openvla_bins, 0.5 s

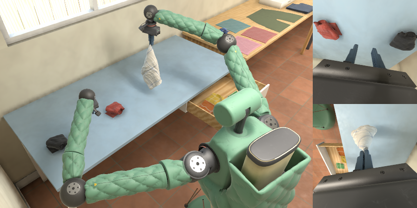R -33 -407 1685, 1 75 66, -85 -34 40, 2. L -408 59 1521, -19 47 86, -81 42 -41, 41. Base. Camera 2031, -1 -75 -66

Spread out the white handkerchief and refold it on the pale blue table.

127 126 128 129 178 173 13 203 100 147 159 121 147 87 128 128 128
